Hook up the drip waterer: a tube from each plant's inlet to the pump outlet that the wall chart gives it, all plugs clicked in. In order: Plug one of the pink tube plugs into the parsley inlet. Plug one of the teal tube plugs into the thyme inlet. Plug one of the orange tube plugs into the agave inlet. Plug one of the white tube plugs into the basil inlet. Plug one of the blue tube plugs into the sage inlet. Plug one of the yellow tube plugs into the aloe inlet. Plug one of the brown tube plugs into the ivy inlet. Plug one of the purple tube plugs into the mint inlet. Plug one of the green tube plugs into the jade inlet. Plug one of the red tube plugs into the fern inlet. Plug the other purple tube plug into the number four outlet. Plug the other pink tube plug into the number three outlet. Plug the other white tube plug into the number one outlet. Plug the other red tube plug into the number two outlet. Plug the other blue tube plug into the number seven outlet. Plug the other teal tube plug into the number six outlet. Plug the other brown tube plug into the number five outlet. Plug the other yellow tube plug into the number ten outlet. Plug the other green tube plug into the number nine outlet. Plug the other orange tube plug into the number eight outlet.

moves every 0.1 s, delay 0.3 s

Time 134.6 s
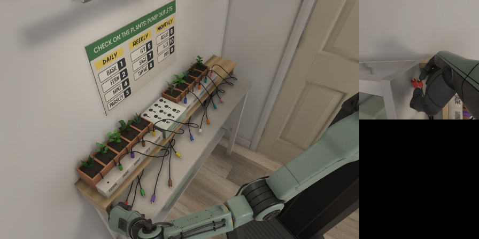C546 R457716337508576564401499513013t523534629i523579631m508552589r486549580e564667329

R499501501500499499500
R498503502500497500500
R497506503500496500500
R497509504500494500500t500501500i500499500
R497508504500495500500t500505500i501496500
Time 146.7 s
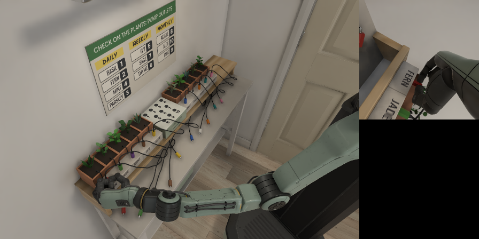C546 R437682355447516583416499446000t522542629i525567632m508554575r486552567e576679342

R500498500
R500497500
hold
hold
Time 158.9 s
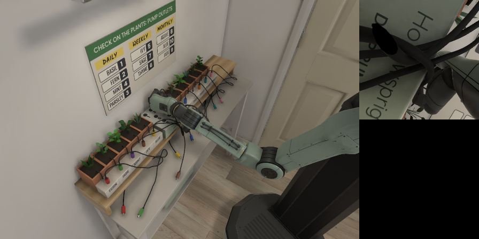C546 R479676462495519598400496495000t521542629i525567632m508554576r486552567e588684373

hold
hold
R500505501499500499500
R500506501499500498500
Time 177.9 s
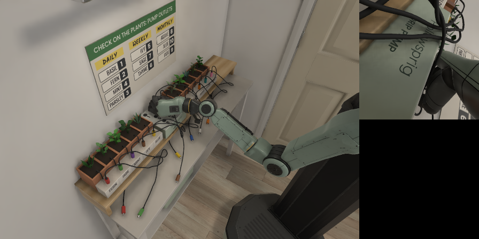C546 R473678453442518580419497442000t522542629i525567632m508554576r486552567e597687377

R499511500
R499512500
R499512500
R499509501t503520489i504480487
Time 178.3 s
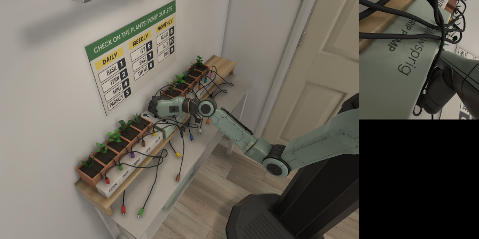C546 R473678453443518580419499442000t522542629i524567632m508554576r486552567e596686377

hold
hold
R500505500
R500502500
R499499500
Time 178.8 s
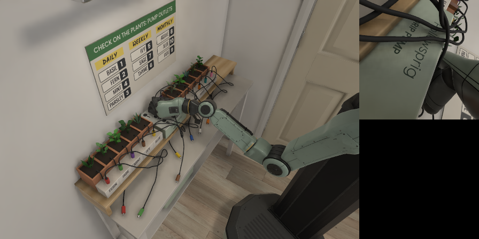C546 R473679453443518580419499442000t522542629i525567632m508554576r486552567e596686377

R500497500
R500496500
Rt502518490i503482488
Rt502520489i503480487
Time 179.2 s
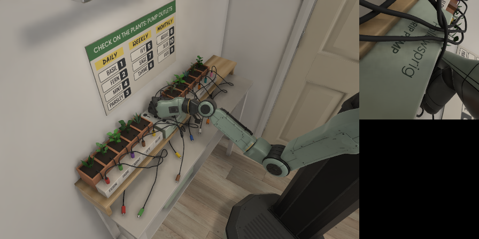C546 R473679453443519580419500442000t522542629i525567632m508554576r486552567e596686377

hold
hold
hold
R500501500
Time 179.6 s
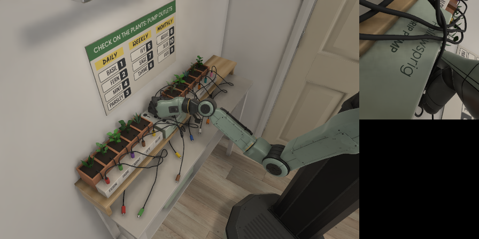C546 R473679453443519580419500442000t523542629i525567632m508554576r486552567e596686377

R500505500
R500507500
R500508500
R500506500t502514492i502486490m500500503r500498503
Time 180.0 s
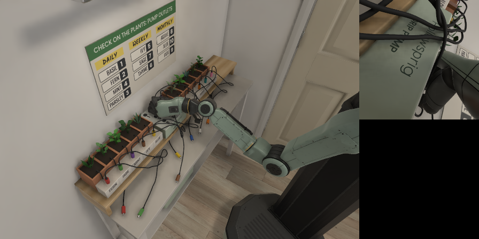C546 R473679453443518580419500442000t523542629i525567632m508554576r486552567e596686377

R500503500t501504497i500498496m500499507r500499506
Rt500497499i498506498m499499512r500497509
R500503500t500496500i497507499m499498509r500499507
Rt500495501i498507500m500500507r500499506
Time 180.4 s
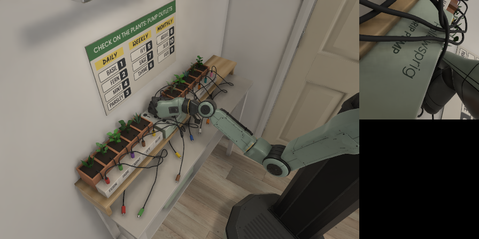C546 R473679453443518580419499442000t522543629i526567632m508554576r486552568e596686377

R501500499t500497501i499503501r500499504
R502499497t500499500m500501501
R504498495t500499500i500501500
R507496491t500496500i499503500
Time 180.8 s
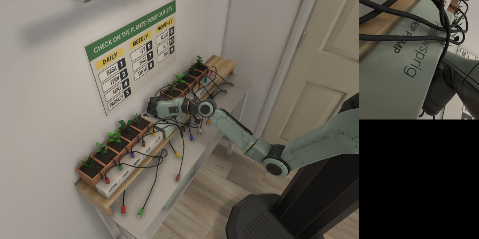C546 R473679453443519580419500442005t522539628i524574630m508552588r486549577e596686377

R509492487499501499500
R512483485495503498500i500502500
R516476485491506498500
R521471485487508497500
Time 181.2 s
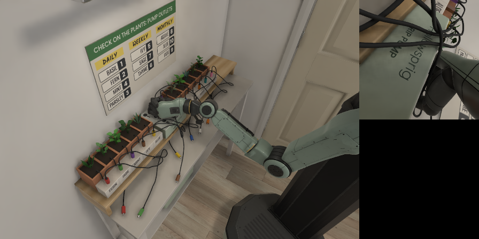C546 R474678451443519580419500442009t522536629i523576631m508553589r486548580e598687376

R525468485483510496500
R532470486482512496500
R537476485481512496500
R542485485481512495500
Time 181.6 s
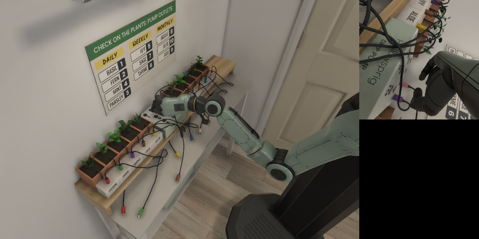C546 R482669444450531581415496448012t522534629i523578631m508553589r486548580e599688373

R545493486481512495500
R545504488481512495500
R545514492482512495500
R540524496483511495500
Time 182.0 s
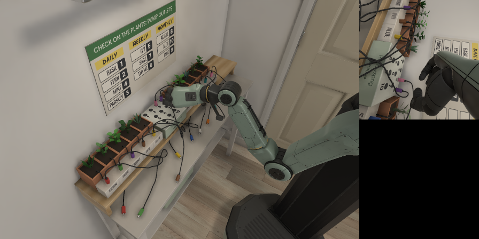C546 R499660437466555576407489466012t522534629i523578631m508553589r486548580e598688374

R535532500483510495500
R527539505484510495500
R520543508485510496500
R514546511486509496500
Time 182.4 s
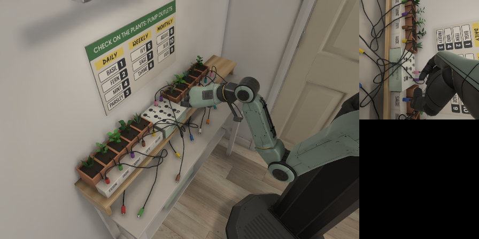C546 R518666433482576563402488485012t522534629i523578631m508553589r486548580e603689373

R509549513487508496500
R504550514488507497500
R501550514489507498500
R499547513492506498500
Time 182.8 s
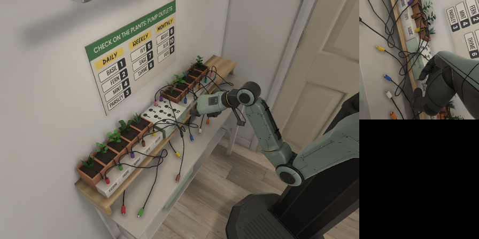C546 R529686435495589545400493502012t522534629i523578631m508553589r486548580e610692371

R497542512494504498500
R497531508496502499500
R498518505
R499508502500501501500
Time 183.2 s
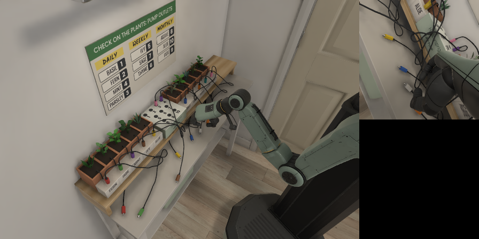C546 R530708441503595530401499513012t522534629i523578631m508553589r486548580e612692371

R500502501
hold
hold
hold
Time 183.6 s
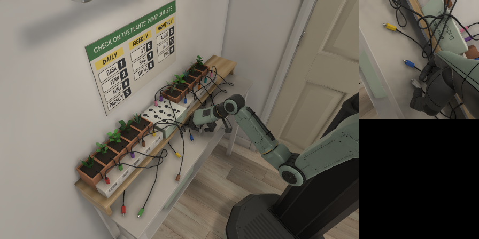C546 R529717443504597525401500516012t522534629i523578631m508553589r486548580e613692371

hold
hold
hold
R499502501500499500500
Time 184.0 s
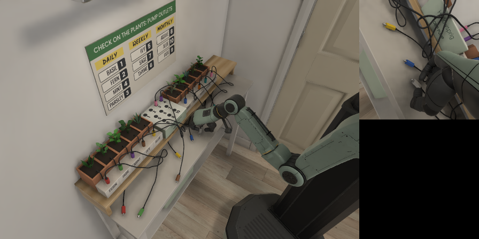C546 R529718443504597526401500516012t522534629i523578631m508553589r486548580e613692371

R497504502
R496506504500499500500
R496508504500498500500t500502500i500498500
R497508503t500505500i500495500
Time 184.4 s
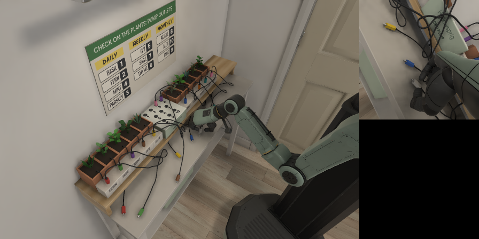C546 R529718444504597526401500515012t522534629i523578631m508553589r486548580e613692371

R499507501i500495500
R500504500i501495500
Ri501495500
Rt500501500i500495500
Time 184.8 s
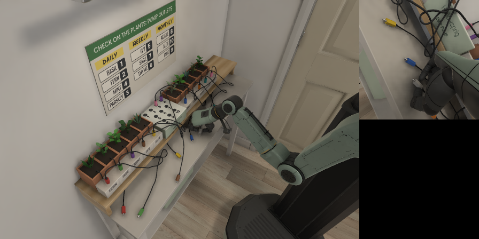C546 R527721445503597525401500513010t522536629i523576631m508553589r486548580e612692372

Rt500502500i500495500
Rt500503500i500498500
Rt501503498i501497498r500500499
Rt501504498i501496498m500500498r500500498
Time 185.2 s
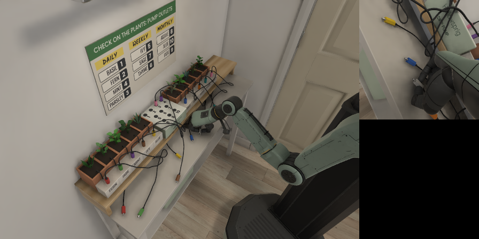C546 R527722445503597526401499513003t522539629i524570630m508553589r486548580e612692372

Rm500500497r500501497
R502500498500502499500
R504500496500504499500r500500498
R505500494500507500500t500501499i500500499r500499500
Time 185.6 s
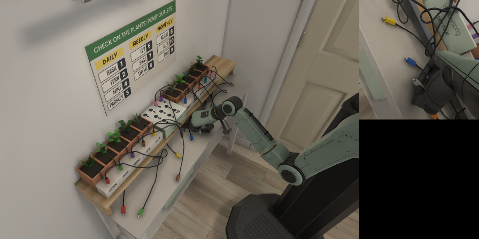C546 R527722445503597526401500513001t522540628i525569630m508553589r486548579e612692372

R506499493500510500500t500496501i499506501m500500502r500500502
R505500495500508500500t500494502i498509501r500500503
R502501498t500494501i499509501m500500502
R500501500500501500500i499506500m500500502
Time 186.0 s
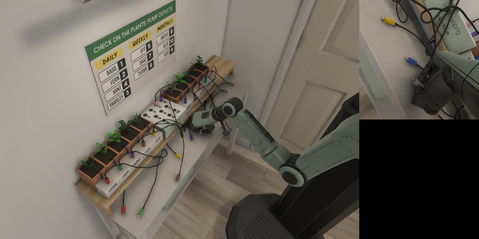C546 R529722444505597525402500520001t522540628i525569630m508553586r486549577e613692370

R500500500t500498499i499504500
R500497500497500501500
R501493501494500502500
R501491502488500503500i500499500
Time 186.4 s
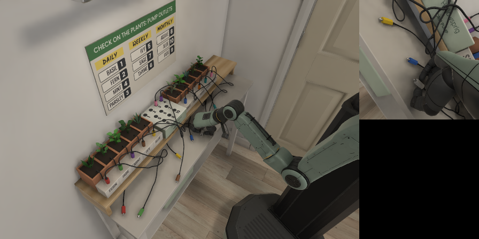C546 R530722442507597525404500527012t522534629i524578630m508553589r486549579e615693368

R502493503483500504500
R503496505479500506500
R503498505478500506500
R503499504482500505500
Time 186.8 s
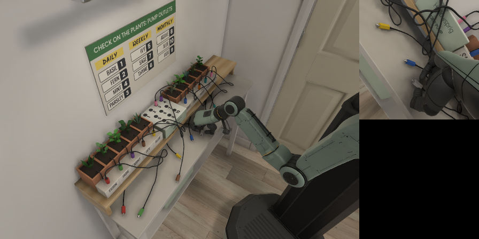C546 R530719442504599515404500527013t522534628i523580630m508553590r486549579e613692371

R502499502488500503500
R501499501494500502500
hold
hold
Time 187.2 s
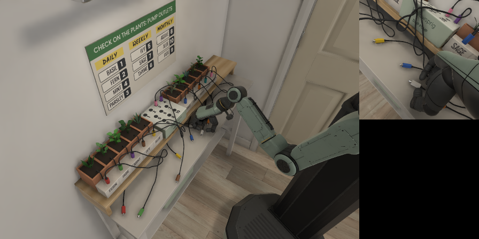C546 R531718443496599485404500527013t522534628i523579630m508553590r486549579e610689381

R499501501
R498503501
R497506502500499500500
R497508502500498500500t500501500i500498500
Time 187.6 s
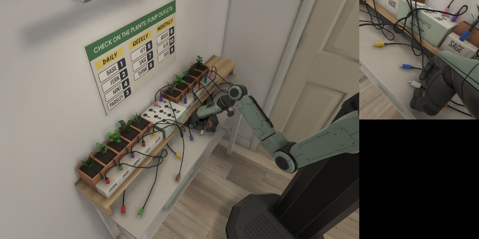C546 R531718443494598480404500527013t522534628i523579630m508553590r486549579e610689383

R498507501t500505500i500495500
R499506500
R500505500i501495500
Ri501495500
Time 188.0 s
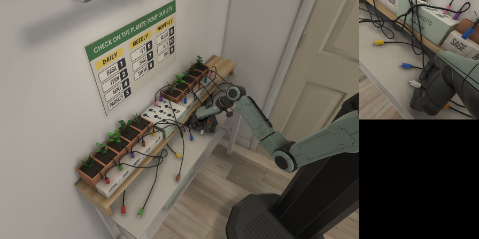C546 R530721443495598480403500525013t522534628i523579630m508553590r486549579e610688383

R500501500i501495500
Rt500501500i500495500
Rt500502500i500495500
Ri500497499m500500499
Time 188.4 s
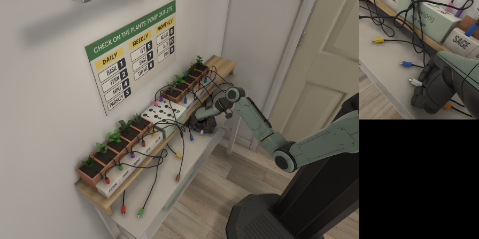C546 R530722444495598480403500525005t522539628i524572631m508553590r486549579e610688383

Rt501508496i502492495m500500497r500500497
Rt502513493i503488492m500499496
R500500500t501510495i502491494m500500496r500500496
R500498500t501509497i501491496m500500496r500500497
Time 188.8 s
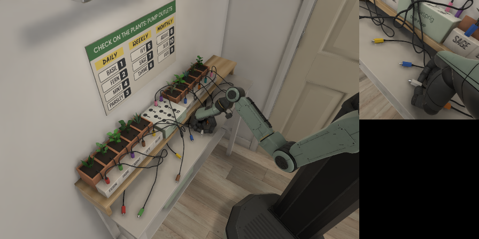C546 R530722444495598480403500525002t522539628i524569631m508552590r486549579e610688383

R500495500t501508498i500492498m500500496r500500497
R500492500t501508497i501492497m500500496r500501497
R500493500t501507497i501493496m500500496r500501497
R500495500m500500496r500501497
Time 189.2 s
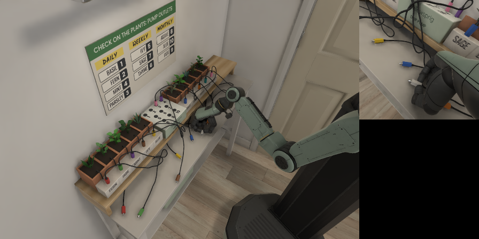C546 R530722444495598480403500525000t522541627i525567629m508552585r486549575e610688383

Rr500501497
Rm500501497r500501497
hold
Rm500501498r500501498
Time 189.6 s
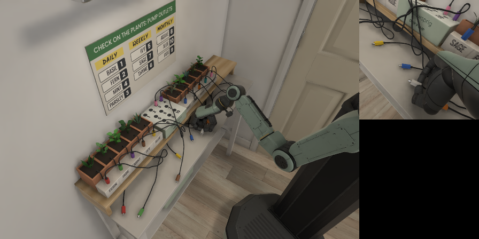C546 R530719444495598480403500525000t522541628i525567631m508552579r486550571e609688384

R500498499501499500500
R501492498503498501500
R502483497505496503500
R503469495510493506500
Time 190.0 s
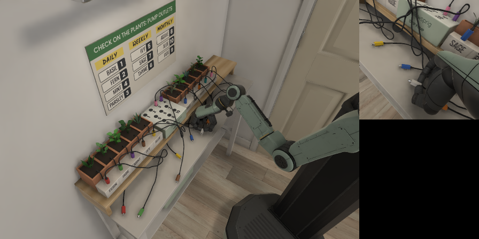C546 R530719444495598480403500525000t522541628i525567630m508554576r486551568e609688384

R504456493514490508500
R504448490517488509500t501508496i502492495
R502446488518488510500t501510495i502490494
R499446487518487510500t501512494i502489493
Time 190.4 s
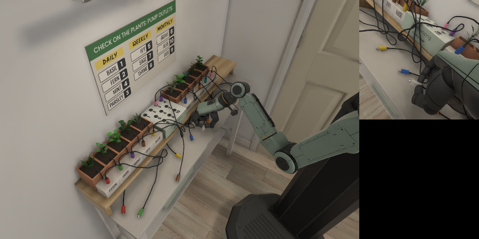C546 R530709442489599491402491516000t522541628i525567630m508554576r486551567e611689382

R496446486518487510500t501513493i502487492
R491448486517487510500t502515493i503485491
R486452486517487510500t502517492i504484490
R478456486517487510500
